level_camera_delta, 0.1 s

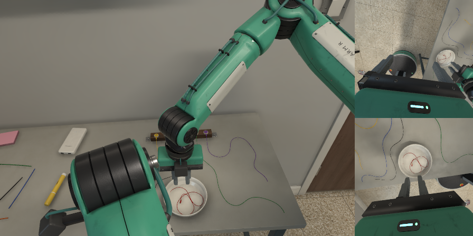R -21 581 392, -1 100 0, 100 1 3, 22. L -81 427 153, 0 100 0, -4 0 100, 110. Camera 722, -4 66 75, 100 6 0

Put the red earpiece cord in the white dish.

done
